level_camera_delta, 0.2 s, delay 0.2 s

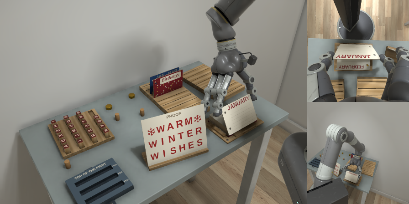R 259 590 780, 19 90 -39, -84 -5 -54, 133, tips 0 -81 176, 30 111 167, 0 75 178, -30 112 167. Base. Camera 692, -1 60 80, 100 2 0

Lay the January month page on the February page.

R480529529504503496485t500503501i500500500m500495501r500500500 B500500500
